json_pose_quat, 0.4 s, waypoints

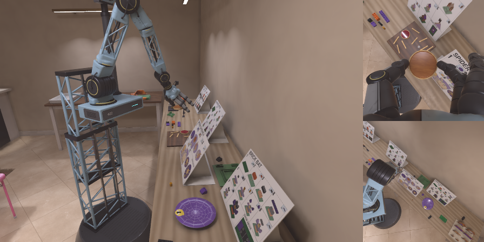R 336 423 365, 7 55 -84, 99 -13 0, 70, tips 0 -49 176, 30 111 167, 0 45 178, -30 111 167. Base. Camera 1153 -839 792, -50 80 -34, 85 52 -2
{"arm": {"position": [0.336, 0.423, 0.365], "rotation": [0.190, -0.720, -0.632, -0.215], "gripper": 0.070, "thumb": [0.000, -0.049, 0.176], "index": [0.030, 0.111, 0.167], "middle": [0.000, 0.045, 0.178], "ring": [-0.030, 0.111, 0.167]}, "base": [0.000, 0.000, 0.000]}

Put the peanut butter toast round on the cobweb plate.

{"arm": {"position": [0.421, 0.342, 0.465], "rotation": [0.190, -0.740, -0.600, -0.237], "gripper": 0.055, "thumb": [0.000, -0.045, 0.176], "middle": [0.000, 0.040, 0.177]}}
